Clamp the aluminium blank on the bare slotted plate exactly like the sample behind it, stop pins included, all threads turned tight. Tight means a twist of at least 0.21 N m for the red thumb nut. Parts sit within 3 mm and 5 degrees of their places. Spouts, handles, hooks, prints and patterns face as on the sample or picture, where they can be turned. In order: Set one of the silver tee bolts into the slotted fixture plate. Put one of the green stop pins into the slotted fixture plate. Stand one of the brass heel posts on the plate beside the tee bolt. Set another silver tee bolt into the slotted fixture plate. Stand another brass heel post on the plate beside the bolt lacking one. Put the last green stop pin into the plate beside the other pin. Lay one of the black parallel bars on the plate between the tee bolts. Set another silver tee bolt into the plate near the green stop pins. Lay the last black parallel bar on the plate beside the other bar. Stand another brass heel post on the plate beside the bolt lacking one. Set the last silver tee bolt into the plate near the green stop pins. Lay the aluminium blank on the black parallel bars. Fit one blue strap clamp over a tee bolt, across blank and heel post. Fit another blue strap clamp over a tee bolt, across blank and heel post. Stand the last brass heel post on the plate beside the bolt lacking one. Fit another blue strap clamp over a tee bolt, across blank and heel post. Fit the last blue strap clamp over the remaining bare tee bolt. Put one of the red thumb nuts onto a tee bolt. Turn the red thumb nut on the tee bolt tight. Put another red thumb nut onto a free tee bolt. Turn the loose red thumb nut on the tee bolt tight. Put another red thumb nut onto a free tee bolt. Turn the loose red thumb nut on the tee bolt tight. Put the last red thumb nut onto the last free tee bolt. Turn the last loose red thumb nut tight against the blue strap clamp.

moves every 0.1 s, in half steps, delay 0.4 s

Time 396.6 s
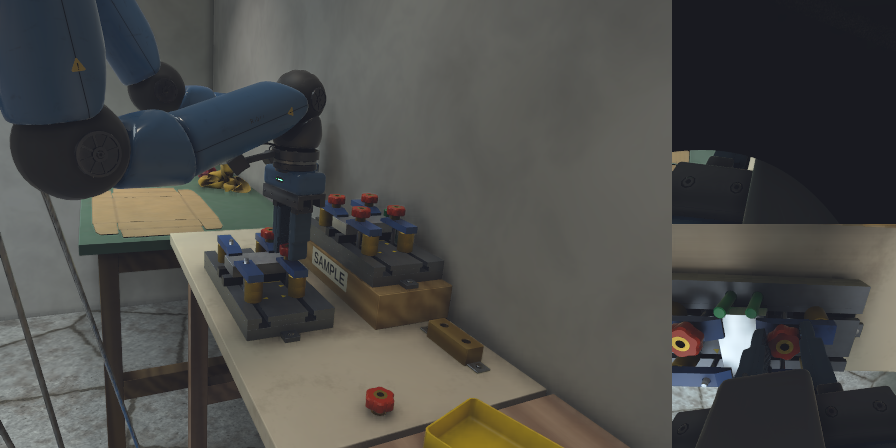C515 R486560426500600500554500416030e439515363 L480571525500600500557500418048e417504476

R498492500500618500500
R498492500500618500500
R498492500500616500500
R498492500500610500500
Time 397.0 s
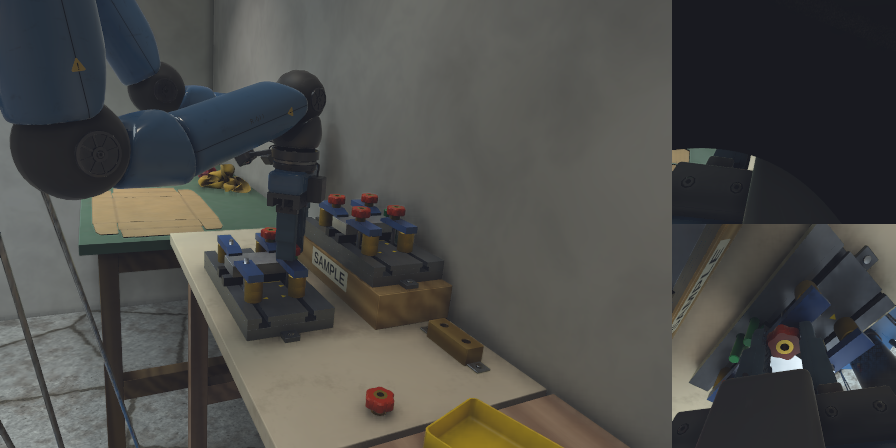C515 R486560426500600500468500405030e439515363 L480571525500600500557500418048e417504476

R498492500500568500500
R498492500500524500500
hold
hold
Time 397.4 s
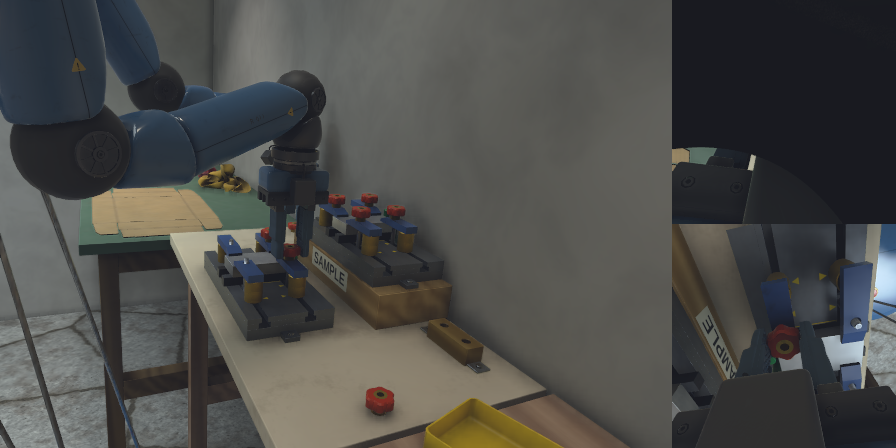C515 R486560426500600500406500465030e439515363 L480571526500600500557500418048e417504476

R498492500500548500500
R498492500500590500510
R498492500500566500509
R498492500500518500500
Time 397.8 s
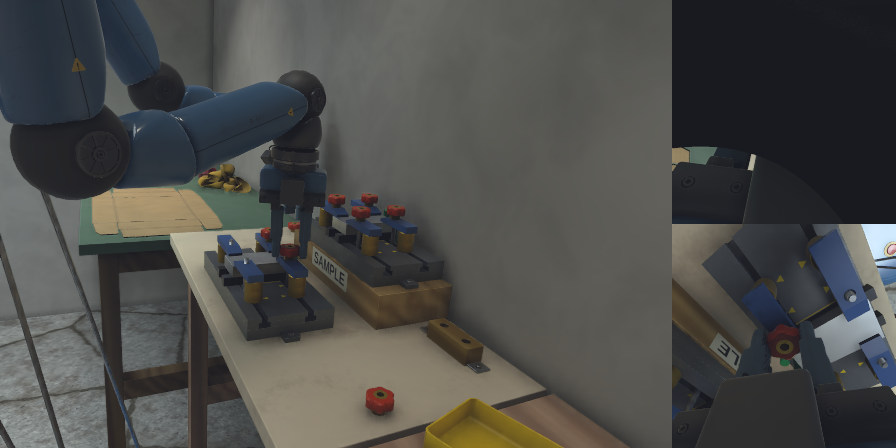C515 R486560426500600500400500495030e439515363 L480571526500600500557500418048e417504476

R498492500500456500500
R498500498500406500500
R500504498500386500500
R500504498500384500500
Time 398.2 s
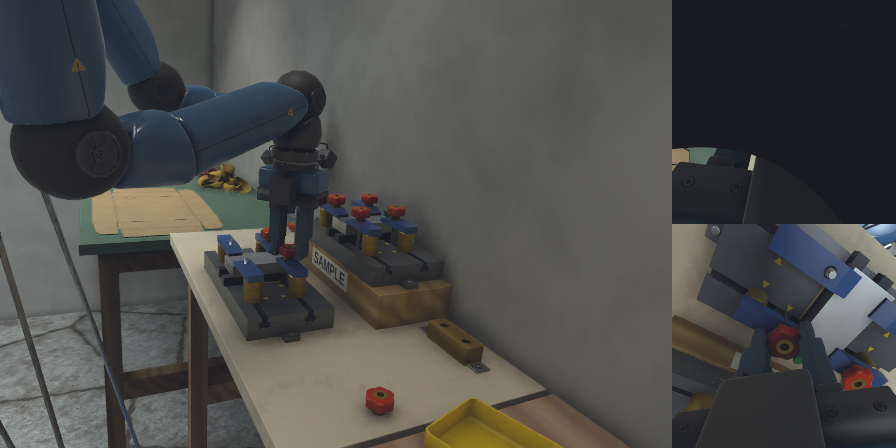C515 R486560426500600500406500535030e439515363 L480571526500600500557500418048e417504476

R500502498498382500500
R500500500498382500500
R500500500500382502500
R500500500500382502500
